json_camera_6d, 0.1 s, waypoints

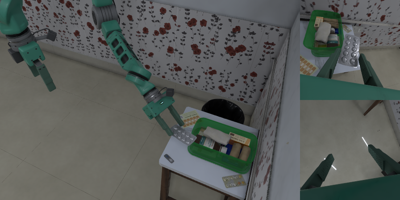R -343 -67 782, 11 71 69, 68 46 -58, 104. L 99 109 901, 59 81 0, -69 50 -52, 53. Base. Camera 1289, 0 -71 -70
{"right": {"position": [-0.343, -0.067, 0.782], "rotation": [0.727, -0.536, 0.429, 0.677, 0.455, -0.578], "gripper": 0.104}, "left": {"position": [0.099, 0.109, 0.901], "rotation": [0.419, -0.299, -0.857, -0.694, 0.503, -0.515], "gripper": 0.053}, "base": [0.000, 0.000, 0.000]}

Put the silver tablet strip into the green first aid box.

{"right": {"position": [-0.343, -0.067, 0.782], "rotation": [0.727, -0.536, 0.430, 0.677, 0.455, -0.578], "gripper": 0.104}, "left": {"position": [0.100, 0.107, 0.900], "rotation": [0.418, -0.305, -0.856, -0.690, 0.506, -0.517], "gripper": 0.052}, "base": [0.000, 0.000, 0.000]}
